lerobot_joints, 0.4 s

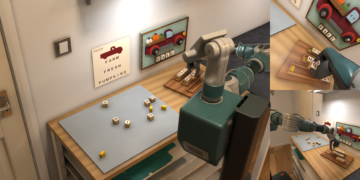R joints 76 99 -92 90 89 -42 2, 413 -585 97, -10 0 -100, 98 -19 -10, 12, tips 15 27 124, 15 63 126, 6 45 62, -10 42 56, -22 42 51. Torso joints 686. Base. Camera -325 937 1220, 48 -64 -60, -80 -61 0
{"j1.pos": 75.6, "j2.pos": 99.1, "j3.pos": -92.3, "j4.pos": 89.9, "j5.pos": 89.5, "j6.pos": -42.0, "j7.pos": 2.5, "grip.pos": 12, "thumb_x.pos": 15.1, "thumb_y.pos": 27.2, "thumb_z.pos": 124.2, "index_x.pos": 15.2, "index_y.pos": 62.8, "index_z.pos": 125.5, "middle_x.pos": 6.1, "middle_y.pos": 45.4, "middle_z.pos": 62.3, "ring_x.pos": -10.5, "ring_y.pos": 42.1, "ring_z.pos": 56.4, "little_x.pos": -22.0, "little_y.pos": 41.8, "little_z.pos": 50.8, "t1.pos": 686.0, "forward.pos": 0.0, "left.pos": 0.0, "turn_left.pos": 0.0}

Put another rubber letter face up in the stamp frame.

{"j1.pos": 78.1, "j2.pos": 97.5, "j3.pos": -99.7, "j4.pos": 75.5, "j5.pos": 113.3, "j6.pos": -41.4, "j7.pos": -32.8, "grip.pos": 0, "thumb_x.pos": 16.3, "thumb_y.pos": 42.3, "thumb_z.pos": 119.9, "index_x.pos": 17.1, "index_y.pos": 47.2, "index_z.pos": 120.5, "middle_x.pos": 6.1, "middle_y.pos": 45.4, "middle_z.pos": 62.2, "ring_x.pos": -10.6, "ring_y.pos": 41.6, "ring_z.pos": 56.9, "little_x.pos": -21.4, "little_y.pos": 41.1, "little_z.pos": 51.2, "t1.pos": 685.1, "forward.pos": 0.1, "left.pos": 0.0, "turn_left.pos": 0.0}
